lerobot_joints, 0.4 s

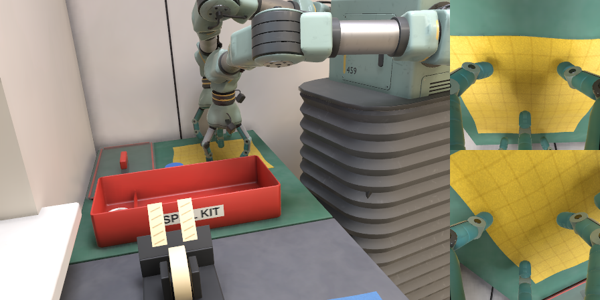R joints 110 -10 126 127 73 72 31, 354 -362 39, 5 13 -99, 95 30 9, 88, tips 0 -52 147, 45 26 147, -44 26 147. L joints 96 -16 -109 82 -103 74 94, 387 -213 41, -1 -14 -99, 95 30 -5, 88, tips 0 53 147, 45 -26 147, -45 -26 147. Torso joints 315. Base. Camera 754 715 435, -34 -87 -36, -92 39 -7
{"right_j1.pos": 109.7, "right_j2.pos": -10.3, "right_j3.pos": 126.2, "right_j4.pos": 126.9, "right_j5.pos": 73.4, "right_j6.pos": 71.5, "right_j7.pos": 31.0, "right_grip.pos": 62, "right_thumb_x.pos": 0.0, "right_thumb_y.pos": -52.4, "right_thumb_z.pos": 146.8, "right_index_x.pos": 44.8, "right_index_y.pos": 25.9, "right_index_z.pos": 146.8, "right_middle_x.pos": -44.3, "right_middle_y.pos": 25.6, "right_middle_z.pos": 147.0, "left_j1.pos": 95.8, "left_j2.pos": -16.1, "left_j3.pos": -108.6, "left_j4.pos": 82.4, "left_j5.pos": -102.8, "left_j6.pos": 73.8, "left_j7.pos": 93.7, "left_grip.pos": 62, "left_thumb_x.pos": 0.0, "left_thumb_y.pos": 52.5, "left_thumb_z.pos": 147.1, "left_index_x.pos": 45.0, "left_index_y.pos": -25.8, "left_index_z.pos": 146.6, "left_middle_x.pos": -44.7, "left_middle_y.pos": -25.8, "left_middle_z.pos": 146.9, "t1.pos": 314.5, "forward.pos": 0.0, "left.pos": 0.0, "turn_left.pos": 0.0}

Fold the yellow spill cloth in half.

{"right_j1.pos": 107.4, "right_j2.pos": -10.5, "right_j3.pos": 127.1, "right_j4.pos": 126.2, "right_j5.pos": 76.0, "right_j6.pos": 71.6, "right_j7.pos": 30.4, "right_grip.pos": 62, "right_thumb_x.pos": 0.0, "right_thumb_y.pos": -52.7, "right_thumb_z.pos": 146.8, "right_index_x.pos": 44.7, "right_index_y.pos": 25.8, "right_index_z.pos": 147.0, "right_middle_x.pos": -44.6, "right_middle_y.pos": 25.8, "right_middle_z.pos": 147.0, "left_j1.pos": 94.1, "left_j2.pos": -16.0, "left_j3.pos": -109.8, "left_j4.pos": 82.0, "left_j5.pos": -103.8, "left_j6.pos": 72.6, "left_j7.pos": 94.1, "left_grip.pos": 62, "left_thumb_x.pos": 0.0, "left_thumb_y.pos": 52.9, "left_thumb_z.pos": 147.0, "left_index_x.pos": 44.8, "left_index_y.pos": -25.6, "left_index_z.pos": 146.9, "left_middle_x.pos": -45.0, "left_middle_y.pos": -26.0, "left_middle_z.pos": 146.9, "t1.pos": 314.5, "forward.pos": 0.0, "left.pos": 0.0, "turn_left.pos": 0.0}
